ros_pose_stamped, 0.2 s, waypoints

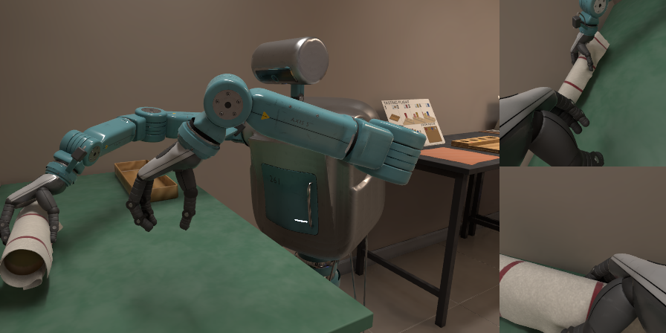R 791 -149 61, 22 51 -83, 92 -40 0, 50, tips 12 9 124, 21 76 126, 4 71 126. L 657 138 143, 0 0 -100, -61 79 0, 41, tips 15 -19 124, 21 -75 125, 4 -74 125. Base. Camera 949 609 365, -70 -68 -24, -70 72 0
right_pose: {position: {x: 0.7913, y: -0.1485, z: 0.0613}, orientation: {x: -0.800, y: -0.525, z: -0.243, w: 0.159}}
right_gripper: {position: 0.0499}
right_thumb: {thumb_x: 0.0121, thumb_y: 0.0087, thumb_z: 0.1240}
right_index: {index_x: 0.0208, index_y: 0.0757, index_z: 0.1256}
right_middle: {middle_x: 0.0038, middle_y: 0.0715, middle_z: 0.1261}
left_pose: {position: {x: 0.6568, y: 0.1382, z: 0.1428}, orientation: {x: -0.320, y: 0.947, z: -0.002, w: 0.002}}
left_gripper: {position: 0.0406}
left_thumb: {thumb_x: 0.0153, thumb_y: -0.0190, thumb_z: 0.1243}
left_index: {index_x: 0.0214, index_y: -0.0748, index_z: 0.1253}
left_middle: {middle_x: 0.0037, middle_y: -0.0744, middle_z: 0.1253}
base: {forward: 0.0000, left: 0.0000, turn_left: 0.000}

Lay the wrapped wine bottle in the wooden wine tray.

right_pose: {position: {x: 0.7899, y: -0.1499, z: 0.0813}, orientation: {x: -0.800, y: -0.525, z: -0.243, w: 0.161}}
right_gripper: {position: 0.0356}
right_thumb: {thumb_x: 0.0173, thumb_y: 0.0427, thumb_z: 0.1181}
right_index: {index_x: 0.0206, index_y: 0.0529, index_z: 0.1195}
right_middle: {middle_x: 0.0044, middle_y: 0.0567, middle_z: 0.1215}
left_pose: {position: {x: 0.6567, y: 0.1380, z: 0.1420}, orientation: {x: -0.325, y: 0.946, z: -0.002, w: 0.002}}
left_gripper: {position: 0.0405}
left_thumb: {thumb_x: 0.0152, thumb_y: -0.0193, thumb_z: 0.1242}
left_index: {index_x: 0.0210, index_y: -0.0755, index_z: 0.1248}
left_middle: {middle_x: 0.0036, middle_y: -0.0741, middle_z: 0.1249}
base: {forward: 0.0000, left: 0.0001, turn_left: 0.000}
